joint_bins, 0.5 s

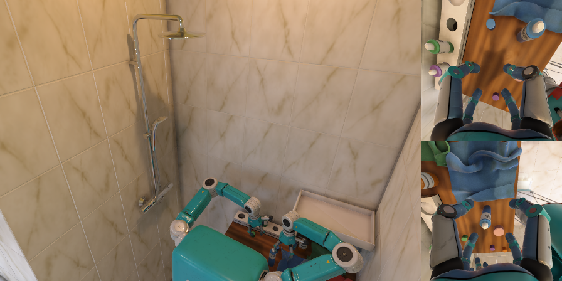R joints 139 80 -107 134 -53 78 115, 301 -229 189, 0 0 -100, -71 70 0, 81, tips 0 -47 123, 47 0 123, 0 47 123, -47 0 123. L joints 109 26 -64 105 -84 92 -8, 355 -46 173, 20 -11 -97, -36 -93 3, 57, tips 0 35 123, 35 0 123, 0 -35 123, -35 0 123. Torso joints 332. Base. Camera -679 -413 1357, 73 48 -49, 55 -84 0

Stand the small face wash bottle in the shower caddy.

128 128 128 128 128 128 128 165 128 128 128 128 128 128 128 128 128 128 128 128 128 128 128 128 128 128 128 115 128 128 128 128 128 128 128 128 128 128 128 128 128 130 136 79
